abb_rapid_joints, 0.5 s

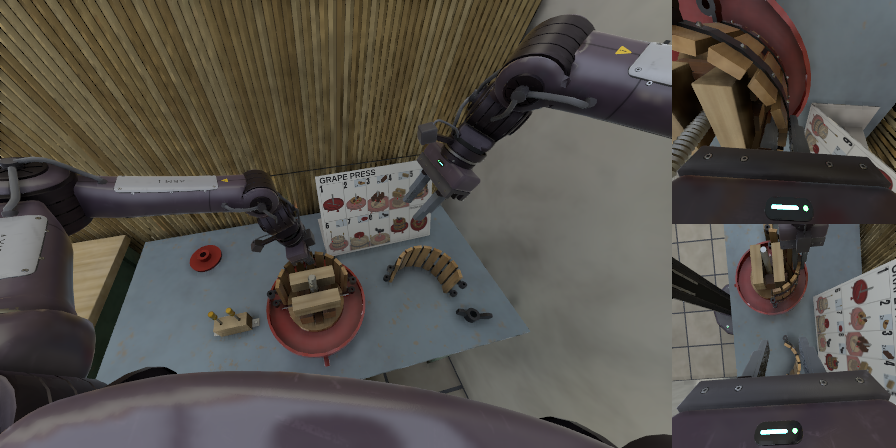R joints 122 43 -111 100 -71 40 -137, 476 -125 385, -12 36 -93, 95 33 1, 41. L joints 90 45 -110 108 -56 -3 -102, 456 120 156, 8 -25 -96, 95 31 0, 13. Torso joints 811. Base. Camera 132 8 735, 62 6 -78, 10 -99 0
T_ROB_R: MoveAbsJ [122.1,42.9,-110.9,100.2,-71.2,39.8,-136.9], vmax, fine, tool0;
T_ROB_R: g_MoveTo 41.5;
T_ROB_L: MoveAbsJ [90.3,45.5,-110.2,108.1,-55.5,-3.1,-101.5], vmax, fine, tool0;
T_ROB_L: g_MoveTo 12.9;
Set_torso [810.7];
Set_base [0.0,0.0,0.0];

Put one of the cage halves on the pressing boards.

T_ROB_R: MoveAbsJ [122.1,42.9,-110.9,100.1,-71.3,39.8,-136.9], vmax, fine, tool0;
T_ROB_L: MoveAbsJ [90.0,45.7,-110.1,109.2,-55.6,-3.5,-100.8], vmax, fine, tool0;
T_ROB_L: g_MoveTo 1.4;
Set_base [-0.1,0.0,0.0];
